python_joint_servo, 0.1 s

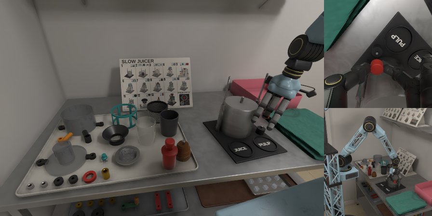R joints 58 33 28 122 -15 26 -147, 535 -282 126, 11 9 -99, -59 81 1, 22, tips 0 -27 175, 30 103 174, 0 19 177, -30 95 177. Torso joints 581. Camera 83 333 500, 83 -24 -51, -28 -96 1
arm.servo_j([1.009, 0.583, 0.481, 2.134, -0.270, 0.453, -2.557])
arm.gripper.move(0.022)
arm.move_thumb(0.000, -0.027, 0.175)
arm.move_index(0.030, 0.103, 0.174)
arm.move_middle(0.000, 0.019, 0.177)
arm.move_ring(-0.030, 0.095, 0.177)
torso.move(0.581)

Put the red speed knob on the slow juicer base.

arm.servo_j([0.966, 0.639, 0.428, 2.138, -0.315, 0.379, -2.524])
arm.gripper.move(0.008)
arm.move_thumb(0.000, -0.002, 0.164)
arm.move_index(0.030, 0.108, 0.170)
arm.move_middle(0.000, -0.020, 0.156)
